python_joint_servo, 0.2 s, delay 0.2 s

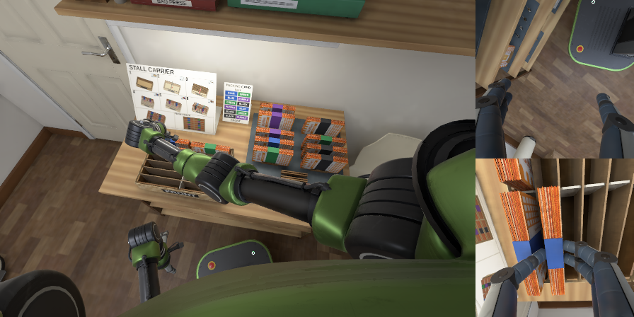R joints -41 44 39 -41 -69 -104, 623 161 119, 4 -2 -100, -91 41 -4, 21, tips 0 -20 145, 12 19 146, -12 19 147. L joints 6 -30 110 0 -110 0, 224 237 -14, 17 2 -99, -98 -10 -17, 126, tips 0 75 145, 12 -74 147, -12 -74 147. Torso joints 718. Base. Head -15 62. Camera 95 -15 904, 45 -12 -88, -26 -97 0
right.servo_j([-0.723, 0.774, 0.679, -0.718, -1.196, -1.815])
right.gripper.move(0.021)
right.move_thumb(0.000, -0.020, 0.145)
right.move_index(0.012, 0.019, 0.146)
right.move_middle(-0.012, 0.019, 0.147)
left.servo_j([0.103, -0.528, 1.919, -0.003, -1.915, -0.002])
left.gripper.move(0.126)
left.move_thumb(0.000, 0.075, 0.145)
left.move_index(0.012, -0.074, 0.147)
left.move_middle(-0.012, -0.074, 0.147)
torso.move(0.718)
base.move(0.000, 0.000, 0.000)
head.move(-0.263, 1.085)

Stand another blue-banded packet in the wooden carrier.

right.servo_j([-0.720, 0.748, 0.788, -0.698, -1.257, -1.875])
right.gripper.move(0.028)
right.move_thumb(0.000, -0.023, 0.145)
right.move_index(0.012, 0.022, 0.146)
right.move_middle(-0.012, 0.021, 0.147)
